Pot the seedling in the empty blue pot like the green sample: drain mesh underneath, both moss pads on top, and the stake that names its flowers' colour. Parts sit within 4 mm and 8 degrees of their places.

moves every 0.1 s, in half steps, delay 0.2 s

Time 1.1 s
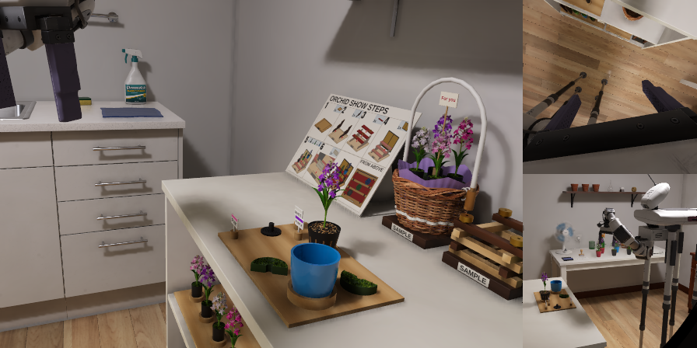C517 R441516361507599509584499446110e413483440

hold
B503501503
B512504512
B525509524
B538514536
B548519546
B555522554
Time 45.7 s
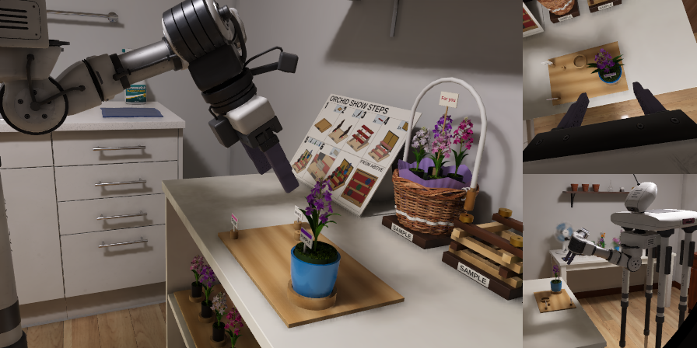C517 R509541397549584522540500408080e476493474

hold
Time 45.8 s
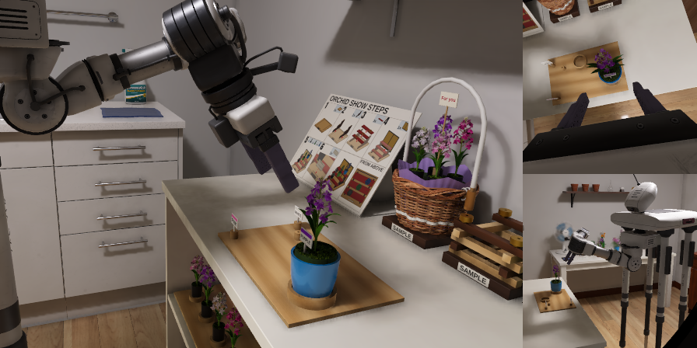C517 R509541397549584522540500408080e476493474

done
